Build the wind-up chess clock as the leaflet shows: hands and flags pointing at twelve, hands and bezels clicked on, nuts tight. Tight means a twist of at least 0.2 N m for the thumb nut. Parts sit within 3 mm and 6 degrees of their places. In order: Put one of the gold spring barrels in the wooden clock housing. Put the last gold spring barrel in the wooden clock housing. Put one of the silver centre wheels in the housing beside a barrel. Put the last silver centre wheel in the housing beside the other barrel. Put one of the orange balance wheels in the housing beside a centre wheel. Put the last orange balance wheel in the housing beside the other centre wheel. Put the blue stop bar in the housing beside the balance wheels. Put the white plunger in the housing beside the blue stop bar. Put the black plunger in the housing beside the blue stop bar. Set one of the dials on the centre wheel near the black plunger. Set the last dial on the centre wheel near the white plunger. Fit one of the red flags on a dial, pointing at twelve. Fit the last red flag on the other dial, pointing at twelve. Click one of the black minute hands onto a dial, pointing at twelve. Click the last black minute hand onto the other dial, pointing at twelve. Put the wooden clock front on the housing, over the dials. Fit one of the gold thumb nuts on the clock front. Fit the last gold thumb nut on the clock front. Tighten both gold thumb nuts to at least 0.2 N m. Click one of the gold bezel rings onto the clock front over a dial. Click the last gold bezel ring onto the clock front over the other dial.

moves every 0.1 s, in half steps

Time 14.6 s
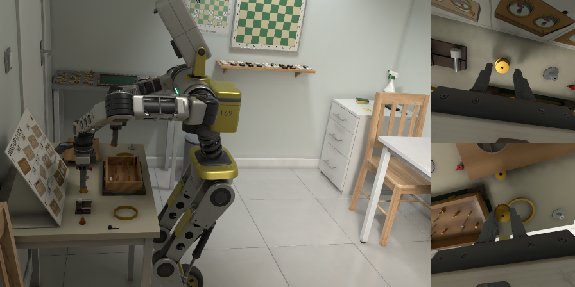C522 R413699702500600500479500598025e424657772 L396712633500600500478500598041e436618587

R562498413e445490421
R562498413e448486412
R560502414e456490406
R555514421e474508407
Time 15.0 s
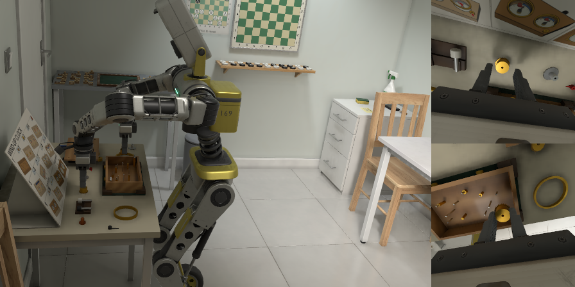C522 R424698686500600500479500598025e412655753 L396712633500600500478500598041e436618587

R546530431
R530542458
R511542484
R502528499
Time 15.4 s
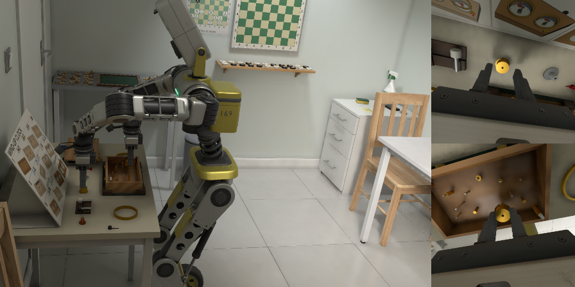C522 R433706674500600500479500598025e412660743 L396712633500600500478500598041e436618587

hold
hold
hold
R500504500 L502514499
